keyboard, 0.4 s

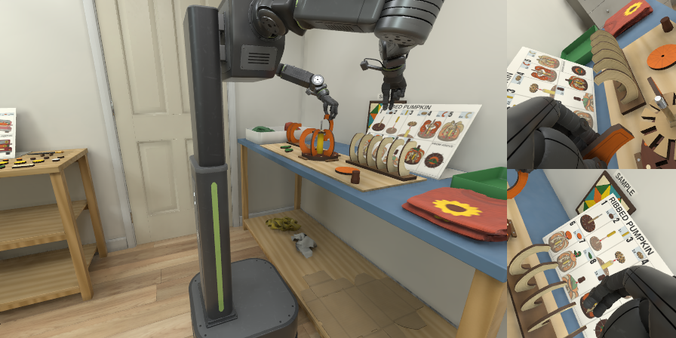R 461 26 844, 0 100 0, 62 0 78, 44, tips 13 11 104, 20 68 105, 5 68 106, -9 34 55, -18 33 50. L 388 90 1233, 2 100 -3, -64 3 76, 0, tips 12 -33 104, 21 -45 105, 5 -46 105, -8 -35 48, -18 -34 43. Base. Camera 1088, 0 28 96, 100 1 0

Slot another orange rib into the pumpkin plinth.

L> d20 s46 k1 e29 j1 thumb 0 1 1 little 0 -1 -1
